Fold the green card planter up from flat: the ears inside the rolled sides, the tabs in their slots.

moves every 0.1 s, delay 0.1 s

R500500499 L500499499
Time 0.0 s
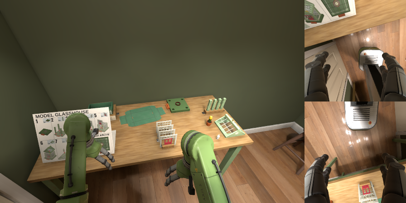C538 R535651309500600500401500513126t518426647i518574647m482574647r482426647e550616239 L436651331500600500599500487126t518574647i518426647m482426647r482574647e450614259 E507538

R498500500500494500500 L505500500500510500500
R496500502500485500500 L513500503500527500500
R494500503500480500500 L518500505500538500500e502509507
R494500503500478500500 L519500506500540500500e502507507
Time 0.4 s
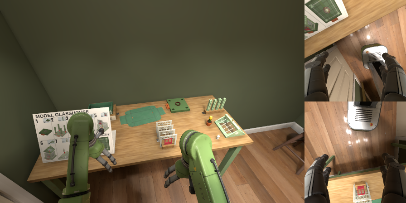C538 R533651310500600500400500498126t518426647i518574647m482574647r482426647e549616240 L440651332500600500593500462126t518574647i518426647m482426647r482574647e451614260 E507538

R494500503500478500500 L518501505500540500500
R494500503501478500500 L518500505500540499500
R494501502501478501500e498503504 L518500505500540499500
R494500502500478500500e498504506 L518500505500540500500e502499504
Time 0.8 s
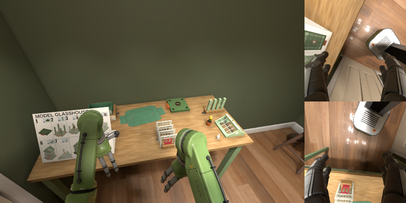C538 R531651312500600500406500465126t518426647i518574647m482574647r482426647e549614241 L448651335500600500554500416126t518574647i518426647m482426647r482574647e452617263 E507538

R494500503500478500500e498503507 L519500505500540500500e502497502
R494501503500478500500e499500504 L519500505500540500500e504501506
R494501503500478500500 L518501505500540499500e504504507
R494500503500478500500 L518500505500540499500e504502507
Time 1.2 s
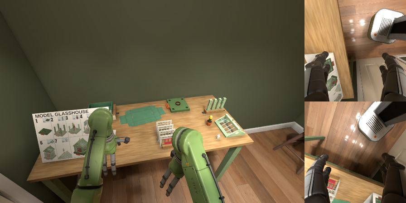C538 R528651314500600500423500436126t518426647i518574647m482574647r482426647e548615244 L456651337499600500496500400126t518574647i518426647m482426647r482574647e453616265 E507538

R494500503500478500500 L518500505500540500500e504501507
R494500503501478501500 L518500505501540500500e505501507
R494500503501478501500 L518500505500540500500e505501507
R494500502500479500500 L519500505500540499500e505499508
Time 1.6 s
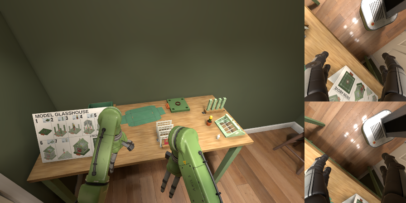C538 R525652315500600500448500414126t518426647i518574647m482574647r482426647e547613245 L464652340500600500440500420126t518574647i518426647m482426647r482574647e455617268 E507538

R494500503500479500500e496507508 L519500505500540499500e505496506
R494501503500478500500e496509508 L518501505500540500500e505494506
R493501503500478500500e497505507 L518500505500540500500e506495507
R494499503500478500500e497500505 L518499505501540500500e506495507
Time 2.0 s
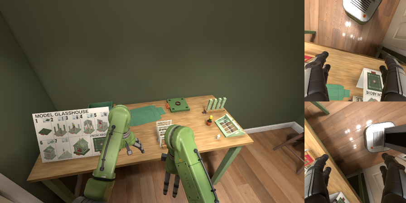C538 R522652317500600500479500402126t518426647i518574647m482574647r482426647e546615248 L472652342500600499405499468126t518574647i518426647m482426647r482574647e458615271 E507538

R496500502500484500500 L514500503501530500500e504498504
R498500500501493500500 L506500501500514499500e502500502
L501500499e500501501
Le500501500
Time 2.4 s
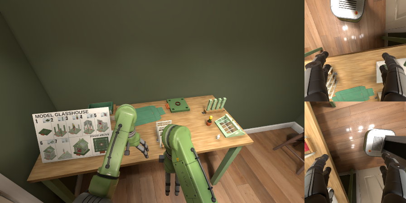C538 R521653318500600500498500400126t518426647i518574647m482574647r482426647e545615249 L476653344500600499400500503126t518574647i518426647m482426647r482574647e459614273 E507538

hold
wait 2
R500499498 L500499499
hold
hold
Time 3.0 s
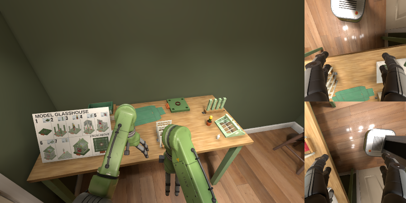C538 R521653318500600500498500400126t518426647i518574647m482574647r482426647e545615249 L476653344500600500400500503126t518574647i518426647m482426647r482574647e459614273 E507538

hold
hold
L500499499 B504499501
B509498503
B516497505
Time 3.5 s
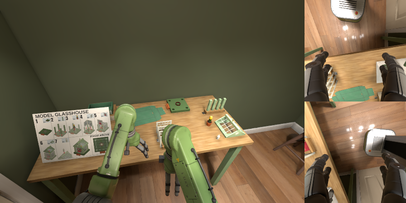C538 R521652318500600500498500400126t518426647i518574647m482574647r482426647e545615249 L476652344500600500400500503126t518574647i518426647m482426647r482574647e460614273 E507538

B522496507
B528494509
B534493511
L501500500 B539493512
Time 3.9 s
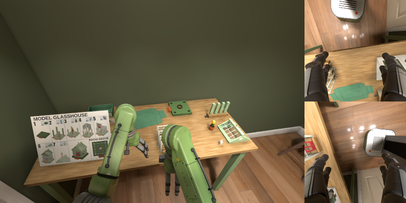C538 R521652318500600500497500400126t518426647i518574647m482574647r482426647e545615248 L476652344500600500400500502126t518574647i518426647m482426647r482574647e459614272 E507538

B543492514
B547491515
B551490516
B554490517
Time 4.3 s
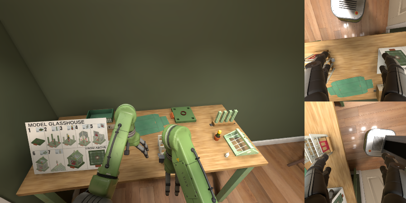C538 R521653318500600500497500400126t518426647i518574647m482574647r482426647e544615247 L476652344500600500400500503126t518574647i518426647m482426647r482574647e459614271 E507538

B556490518
B558490519
R500499499 B559489519
B559489519
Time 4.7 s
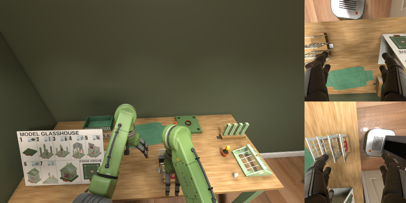C538 R521653318500600500498500400126t518426647i518574647m482574647r482426647e544615246 L476652344500600500400500502126t518574647i518426647m482426647r482574647e459614270 E507538

B559489519
B558489519
B557489518
B554490517
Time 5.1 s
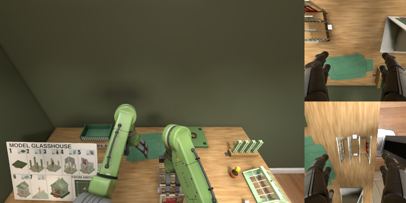C538 R521653318500600500497500400126t518426647i518574647m482574647r482426647e544615245 L476652344500600499400500502126t518574647i518426647m482426647r482574647e459614270 E507538

B551491516
B547491516
R499499498 B544491514
B539492513
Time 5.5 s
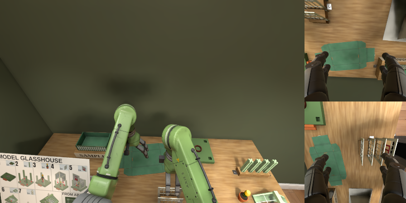C538 R521653317500600500497500400126t518426647i518574647m482574647r482426647e544615245 L476653343500600499400500502126t518574647i518426647m482426647r482574647e459614270 E507538

B534494511
B528495509
B522496507
B516497505
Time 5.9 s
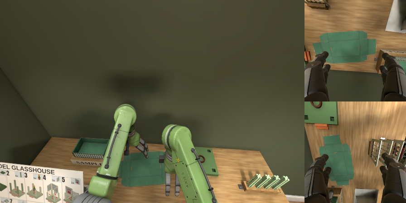C539 R521653317500600500498500400126t518426647i518574647m482574647r482426647e544615246 L476653343500600499400500502126t518574647i518426647m482426647r482574647e459614270 E507538

B510498503
hold
hold
hold
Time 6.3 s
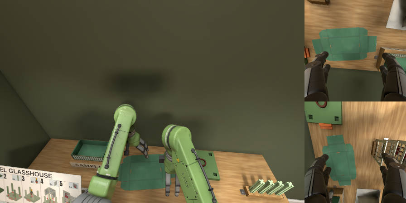C538 R521653317500600500498500400126t518426647i518574647m482574647r482426647e545615248 L476652343500600499400500502126t518574647i518426647m482426647r482574647e459614271 E507538

E501509
E502532
E503560
E504578
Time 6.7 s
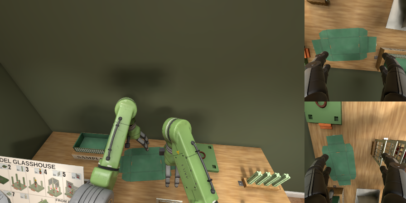C542 R521651319500600500497500400126t518426647i518574647m482574647r482426647e545613250 L477651345500600500400500503126t518574647i518426647m482426647r482574647e460613274 E507542

E504575
E503551
hold
hold
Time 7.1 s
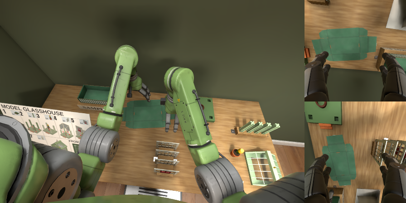C559 R523645323500600500496500400126t518426647i518574647m482574647r482426647e545608254 L478645350500600500400500504126t518574647i518426647m482426647r482574647e460607279 E508559

hold
hold
hold
hold
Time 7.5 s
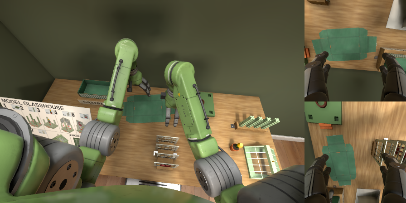C560 R523645323500600500496500400126t518426647i518574647m482574647r482426647e545607254 L479645350500600500400500504126t518574647i518426647m482426647r482574647e460606279 E508560

hold
hold
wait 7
R496505501501500500500t500503500i500498500m500498500r500502500 L499514498500499501500
R492511504503499500500t500508500i500492500m500492500r500508500e499505502 L499530498500498501500e499515495
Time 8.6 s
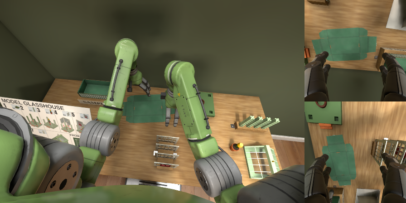C560 R523645324500600500495500400126t518426647i518574647m482574647r482426647e545607254 L479645350500600500400500504126t518574647i518426647m482426647r482574647e460607279 E508560

R490513505503499500500t500512500i500488500m500488500r500512500 L498542498500497501500
R489514505504499500500t500510500i500489500m500489500r500511500 L498547498501497502500
R488516506504499500500t500507500i500489500m500489500r500511500 L498546498501497502500
R487518506504499501500t500505500i500489500m500489500r500511500 L498542498501497501500
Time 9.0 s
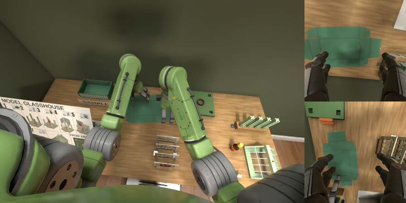C560 R518651326501600505497505400105t518439647i518560647m482560647r482440647e545611254 L478664350498600499400498500126t518574647i518426647m482426647r482574647e460615277 E508560

R487519506505498501500t500505500i500489500m500489500r500511500 L498536498501498501500
R489520505505498500500t500506500i500489500m500489500r500511500 L499528499501498501500
R490521504505499500500t500507499i500489495m500489495r500511495 L500515499
R491522503505499501500t500508500i500489491m500489491r500511491 L500504498
